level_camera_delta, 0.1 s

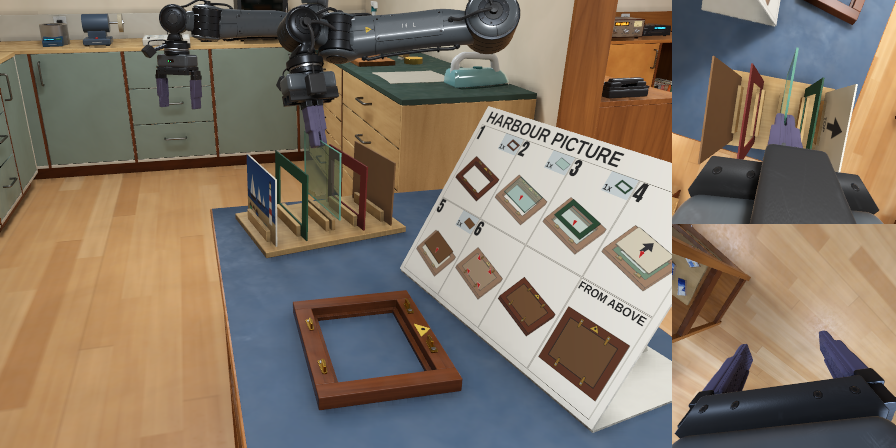R -408 327 1573, -1 99 -11, -90 4 42, 94. L -34 297 1093, 17 91 -38, -91 0 -41, 2. Base. Camera 1319, 0 39 92, 100 0 0

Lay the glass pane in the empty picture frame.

R500500500 L517491463500500500498
